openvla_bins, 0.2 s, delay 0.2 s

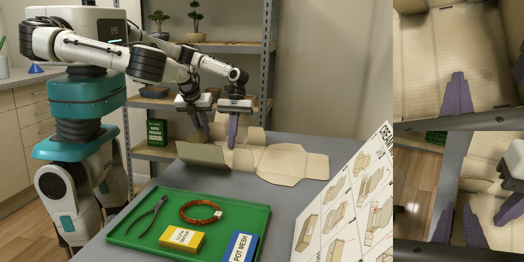R 27 -1 1239, 26 70 67, 93 0 -36, 19. L 128 49 1213, -12 99 -11, -94 -8 34, 0. Base. Camera 454, -1 -95 -32

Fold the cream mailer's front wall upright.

125 128 129 128 128 128 0 128 128 128 128 128 128 0 128 128 128
